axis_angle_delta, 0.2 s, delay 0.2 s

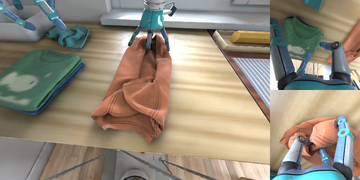R 517 -56 10, -3 0 -100, -98 22 3, 0, tips 0 -5 120, 76 0 122, 0 6 119, -81 0 120. L 409 221 144, -1 0 -100, 82 -57 -1, 36, tips 0 25 123, 96 0 109, 0 -24 123, -93 0 111. Base. Head 0 56. Camera 148 0 240, 56 0 -83, 0 -100 0

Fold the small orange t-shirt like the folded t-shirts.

right position: -0.1 0.1 0.6; rotation: -0.12 -0.99 0.10 0.4; thumb: 0.0 2.3 -2.0; index: 0.0 0.0 0.0; middle: 0.0 -3.2 -3.2; ring: 0.5 0.0 0.2
left position: 0.0 0.0 0.0; gripper: 3.6; thumb: 0.0 0.0 0.0; index: 0.0 0.0 0.0; middle: 0.0 0.0 0.0; ring: -0.3 0.0 -0.3
